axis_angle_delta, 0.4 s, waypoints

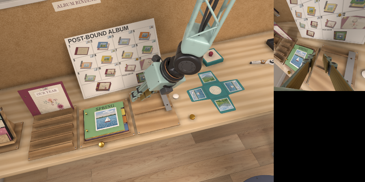R 587 -530 70, 48 -33 -81, -87 -24 -42, 33. Base. Camera 634 46 778, -5 -65 -76, -98 19 -11

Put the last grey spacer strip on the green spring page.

position: -8.9 -0.4 -0.3; rotation: 0.56 0.80 -0.23 27.7
base: 0.0 0.0 0.0
